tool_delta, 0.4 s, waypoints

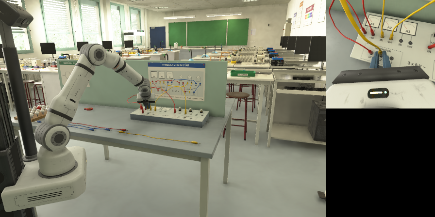R -114 430 1473, 2 77 64, 100 1 -4, 10. Base. Camera 525, -1 29 96, 100 3 0

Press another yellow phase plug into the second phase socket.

R497499504500501500490 B500500500
